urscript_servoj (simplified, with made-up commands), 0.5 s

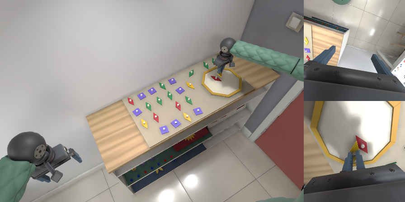R joints 48 64 -53 86 73 -86 21, 775 -610 68, 0 0 -100, 8 100 0, 11. L joints 82 73 -75 122 92 -97 49, 625 394 325, 0 0 -100, 0 100 0, 110. Torso joints 799. Base. Camera 264 185 990, 51 -26 -82, -55 -83 -8
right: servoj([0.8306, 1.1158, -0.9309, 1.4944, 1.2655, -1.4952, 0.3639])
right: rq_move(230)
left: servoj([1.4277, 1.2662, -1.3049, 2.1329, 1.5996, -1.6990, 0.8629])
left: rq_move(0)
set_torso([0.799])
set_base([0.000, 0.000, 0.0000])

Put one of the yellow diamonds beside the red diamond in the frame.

right: servoj([0.8095, 1.1321, -0.9253, 1.5068, 1.2792, -1.4839, 0.3837])
right: rq_move(255)
set_base([0.000, 0.000, -0.0011])
